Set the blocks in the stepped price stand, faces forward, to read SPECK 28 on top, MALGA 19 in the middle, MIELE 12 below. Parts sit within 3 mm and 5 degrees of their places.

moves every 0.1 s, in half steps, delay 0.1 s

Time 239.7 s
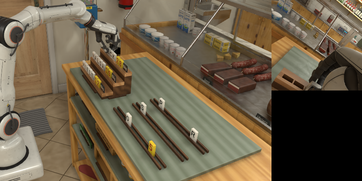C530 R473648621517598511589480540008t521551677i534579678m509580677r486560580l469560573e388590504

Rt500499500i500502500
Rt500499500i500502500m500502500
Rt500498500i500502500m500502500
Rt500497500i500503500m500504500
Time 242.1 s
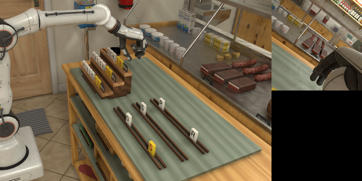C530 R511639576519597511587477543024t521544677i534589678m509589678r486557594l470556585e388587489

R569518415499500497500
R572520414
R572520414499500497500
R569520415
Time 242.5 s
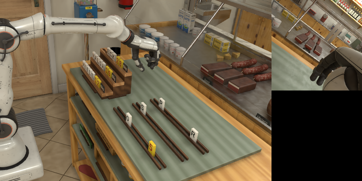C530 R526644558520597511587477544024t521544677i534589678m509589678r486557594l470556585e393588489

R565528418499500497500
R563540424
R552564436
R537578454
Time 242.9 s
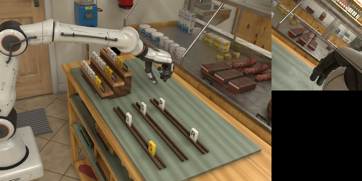C530 R541656540521597511587477544024t521544677i534589678m509589678r486557594l470556585e401590488

R519576474
R506558487
R499530497
R498508499
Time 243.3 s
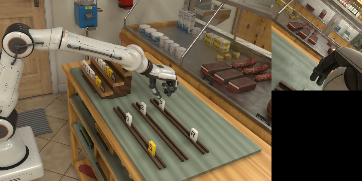C530 R543667538521597511587476544024t521544677i534589678m509589678r486557594l470555585e405591488

hold
hold
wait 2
R496498500
hold
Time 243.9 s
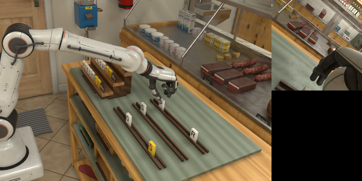C530 R543666538521597511587476544024t521544677i534589678m509589678r486557594l470555585e405591488

R497498501
hold
hold
hold
R496508498
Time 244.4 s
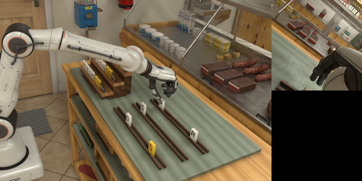C530 R543666538521597511587476544024t521544677i534589678m509589678r486557594l470555585e405591488

R496518498
R496526498
R499528497t500503500i500497500m500498500
R499522497501498498500t500505500i500495500m500496500
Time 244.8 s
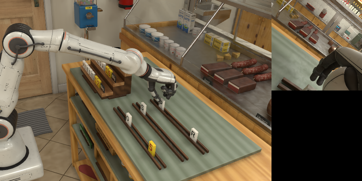C530 R542672538521597511587476544023t521544677i534588678m509589678r486557594l470555585e406591489

R498514499t500505500i500495500m500496500
R496506498t500505500i500494500m500496500
R498502499t500504500i500494500m500496500
Rt500504500i500494500m500496500
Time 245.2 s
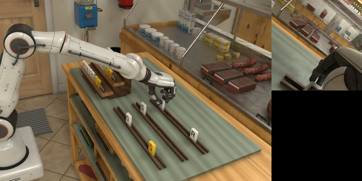C530 R542674538522597511586475545011t521550677i534582679m509583678r486557594l470555585e406591488

Rt500499500i500499500m500496501
Rt500502499i499497499m501500500
Rt501509497i499495498m500498498r500500499l500500499
Rt502517495i498492497m500495497r500500496l500500496
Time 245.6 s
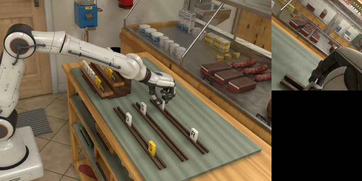C530 R543674538522597511586475545009t521550677i534580678m509582678r486557593l470556584e406591489

R498494499t502521493i498490496m499492496l501500496
R498478499t502519494r500500496l501501496
R497456501r500500496l501501496
R492432507i498490497r500500496
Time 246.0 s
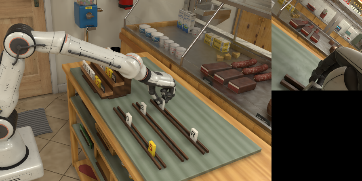C530 R542671538522597511586476544007t521552676i534579678m509581677r486557589l470556580e405591488

R482416518r500501496l500501497
R468412536r500501496l500501497
R456420550
R446432563t503519494r499501497l500501497
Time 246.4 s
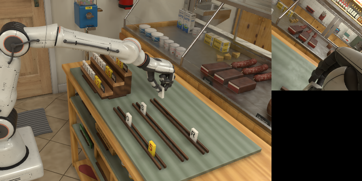C530 R538654544522597511586475544007t521551676i534579678m509581677r487558584l470558575e398589488

R441444569497500501500
R439450573r499502498l500501498
R438452575497500501500
R438452575497500501500
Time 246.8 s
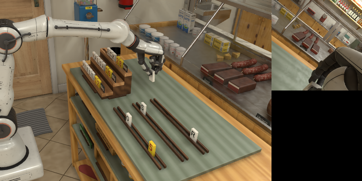C530 R524641561522597509586476544007t521551676i534579678m509581677r486559581l469559573e391588489

R438454575497500501500r500502498l500501499
R438456575497500501500
R439454573497500501500
R438454575497500501500
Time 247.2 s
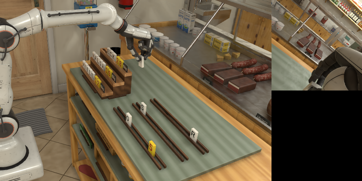C530 R512633576522597507587477544007t521551676i534579678m509581677r486561579l469560572e389588491

R439454573497500501500
R438454575497500501500
R438454575497500501500
R439456573497500501500
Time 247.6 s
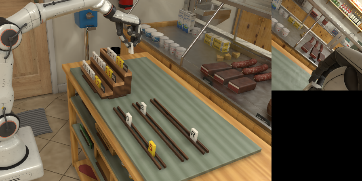C530 R499623593522597505587478544007t521551676i534579678m509581677r486561579l469560572e390588497

R439456573497500501500
R439454573497500501500
R439456573
R437460572497500501500
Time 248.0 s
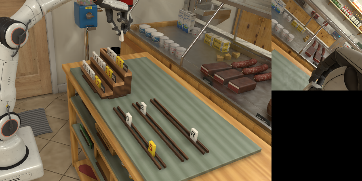C530 R484612611522598502588479544007t521551676i534579678m509581677r486561579l469560572e393592508

R439470573496500503500
R443506568
R450548558497498501500
R465578541
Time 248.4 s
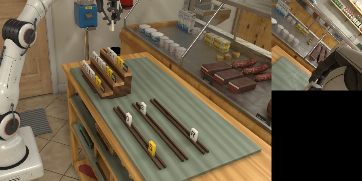C530 R472613626521598500588481544007t521551676i534579678m509581677r486561579l469560572e394597520

R477594525
R489600508502500501500
R495592502
R496574498
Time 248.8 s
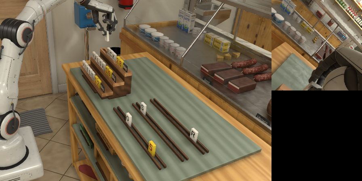C530 R469634630521598499588482544007t521551676i534579678m509581677r486561579l469560572e391595517

R499550497
R500524496
hold
hold
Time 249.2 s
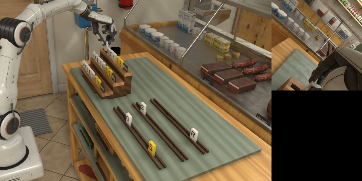C530 R468641630521598500588481544007t521551676i534579678m509581677r486561579l469560572e390594516

hold
R499498497
hold
hold
R500498496
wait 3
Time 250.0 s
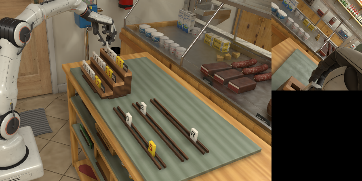C530 R468641630521598500588482544007t521551676i534579678m509581677r486561579l469560572e390594515

R500500496502506501500
R501502494504512500500
R502504496
R500504496
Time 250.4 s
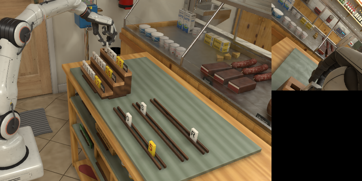C530 R469642630521598501590481539007t521551676i534579678m509581677r486561579l469560572e390594516

R499504497
R499504497
R498504499502500501500
R498502499505500503500
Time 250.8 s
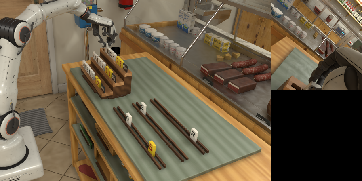C530 R469644630520598501590481539007t521551676i534579678m509581677r486561579l469560572e390594516

R502502492513500506500
R505506485516500508500
R504504486513500506500
hold
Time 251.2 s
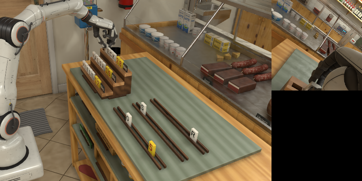C530 R469645629516598510591481538007t521551676i534579678m509581677r486561579l469560572e390592511

hold
R498504499
R499512497t504519494
R499512497
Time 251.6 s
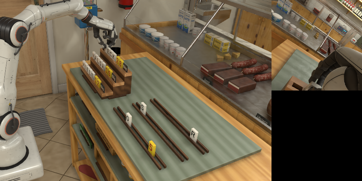C530 R469647629516598510591481537007t521551676i534579678m509581677r486561579l469560572e390592511

R499508497t503515495i498493497m500495498
Rt501505498i499498499m500498499
Rt500499500i500501500m500501500
R497498496t500499500i500501500m500501500
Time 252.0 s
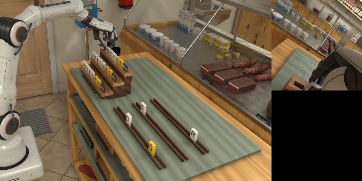C530 R469648629516598510591481537010t521550677i534580678m509582677r486561579l469560572e390592511

Rt500499500i500502500m500502500
Rt500498500i500502500m500502500
Rt500496500i500504500m500504500
Rt500497500i500504500r500499501l500499501
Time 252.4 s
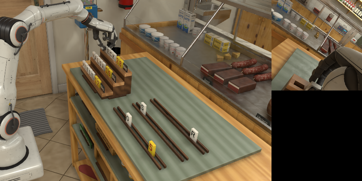C530 R469648629516598510591481537016t521547677i534584678m509585677r486561579l469560572e389592511

Ri500504500m500502500r500498506l501498505
Rr500498505l502496506
Rm500500501r500498509l501499506
R499496497l500499503
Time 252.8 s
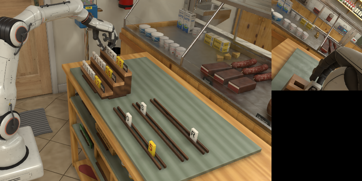C530 R469648629516598510591481537019t521546677i534587678m509587678r486558588l469557579e390592511

R497492496t501498500i500503500m500503500r500500505l500500502
R498474495r500500503l500500502
R502454492m500502500r500500503l501500502
R509434476t500499500l500500502
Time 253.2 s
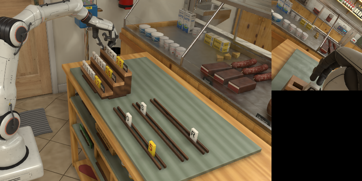C530 R469643628516598510591481537024t521544677i534589678m509589678r486558592l469557581e389592510

R521428457r500500502l500500502
R533444431501498498500l500500502
R544474412
R548498403499498497500l501499501
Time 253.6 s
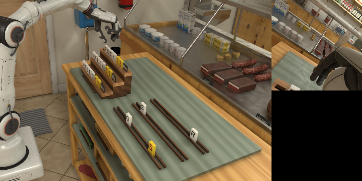C530 R476632615517598510590480538024t521544676i534589678m509589678r486558594l469556583e388589501

R547512405499498497500l501499501
R547516405l501499501
R549516401499498497500
R546516402
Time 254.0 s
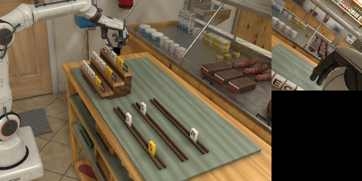C530 R487636592519598511589479540024t521544677i534589678m509589678r486558594l470555584e383587489

R546516402
R547516405501498498500
R550516404499498497500
R548516403
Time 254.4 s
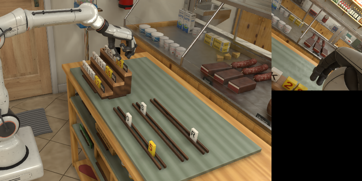C530 R498640571519597511588478542024t521544677i534589678m509589678r486558594l470555584e378586482

R547516405499498497500
R548516403
R548516403499498497500
R546516407
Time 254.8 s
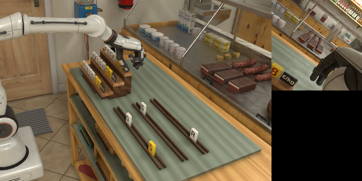C530 R507643553520597512587477543024t521544677i534589678m509589678r486558594l470555584e375586481

R546520407499500497500
R546532407
R543544414
R532564433498500499500
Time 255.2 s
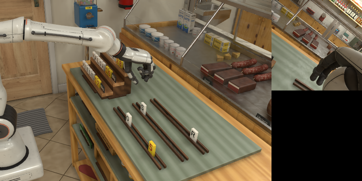C530 R517650534521597512587476544024t521544677i534589678m509589678r486558594l470555584e378586482

R524580449
R514572471
R504556486
R499530497
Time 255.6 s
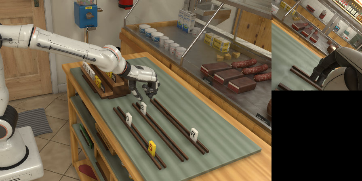C530 R521665527521597512587476544024t521544677i534589678m509589678r486558594l470555584e382586483

R498510499
hold
hold
hold
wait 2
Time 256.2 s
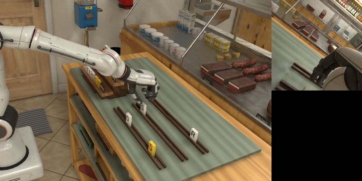C530 R520666526521597511587476544024t521544677i534589678m509589678r486558594l470555584e382586483

R499498502
hold
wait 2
R498510499
R496520498
